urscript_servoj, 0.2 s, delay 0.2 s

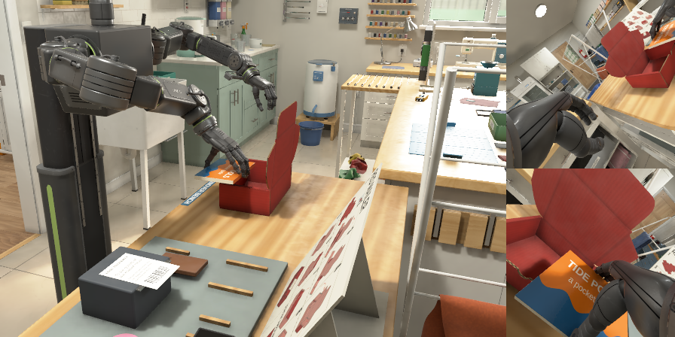R joints 91 40 -111 126 40 -76 100, 462 -98 110, 1 0 -100, 100 -3 1, 81, tips 13 -18 100, 18 96 101, 4 95 103, -10 95 99, -24 87 86. L joints 72 104 -88 124 97 -22 -13, 427 367 178, 26 -14 -95, -86 41 -30, 28, tips 12 -19 104, 20 -60 105, 5 -60 105, -8 -33 56, -18 -32 50. Torso joints 759. Base. Camera 879 -1169 535, -29 89 -34, 95 31 2
servoj([1.5936, 0.6932, -1.9316, 2.2028, 0.7006, -1.3348, 1.7444]) # right
rq_move(0) # right
set_thumb([0.013, -0.018, 0.100]) # right
set_index([0.018, 0.096, 0.101]) # right
set_middle([0.004, 0.095, 0.103]) # right
set_ring([-0.010, 0.095, 0.099]) # right
set_little([-0.024, 0.087, 0.086]) # right
servoj([1.2652, 1.8100, -1.5303, 2.1617, 1.6955, -0.3793, -0.2274]) # left
rq_move(166) # left
set_thumb([0.012, -0.019, 0.104]) # left
set_index([0.020, -0.060, 0.105]) # left
set_middle([0.005, -0.060, 0.105]) # left
set_ring([-0.008, -0.033, 0.056]) # left
set_little([-0.018, -0.032, 0.050]) # left
set_torso([0.759])
set_base([0.000, 0.000, 0.0000])

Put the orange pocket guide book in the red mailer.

servoj([1.7739, 0.3122, -2.0564, 1.9592, 0.9018, -1.2298, 1.8952]) # right
set_thumb([0.012, 0.009, 0.105]) # right
set_index([0.017, 0.077, 0.106]) # right
set_middle([0.004, 0.084, 0.105]) # right
set_ring([-0.010, 0.092, 0.100]) # right
servoj([1.2783, 1.8117, -1.5386, 2.1652, 1.6905, -0.3839, -0.2222]) # left
rq_move(168) # left
set_index([0.019, -0.059, 0.105]) # left
set_middle([0.006, -0.059, 0.105]) # left
set_little([-0.018, -0.033, 0.050]) # left
set_base([0.000, 0.000, 0.0001])
